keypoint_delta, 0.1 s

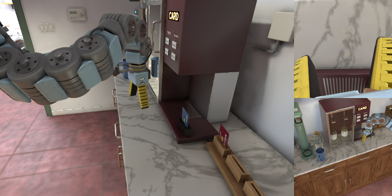R -34 342 631, 0 100 0, -43 0 90, 92. Base. Camera 433, 0 46 89, 100 0 0

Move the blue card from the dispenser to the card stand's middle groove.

R499500500500501501500500500 B484443532
